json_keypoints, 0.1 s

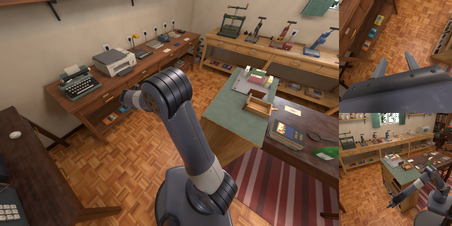R 538 378 1036, 58 7 -81, 9 -100 -1, 52. Base. Head 1 51. Camera 17 157 1598, 62 1 -78, 2 -100 0
{"arm": {"points": [468.1, 370.5, 1133.3, 534.6, 414.4, 1036.5, 541.3, 342.3, 1035.5]}, "base": [0.0, 0.0, 0.000], "head": [0.021, 0.898]}

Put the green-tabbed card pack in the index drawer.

{"arm": {"points": [467.9, 370.3, 1133.3, 534.5, 414.3, 1036.6, 541.1, 342.2, 1035.6]}, "base": [37.6, 39.5, -0.026], "head": [0.020, 0.896]}
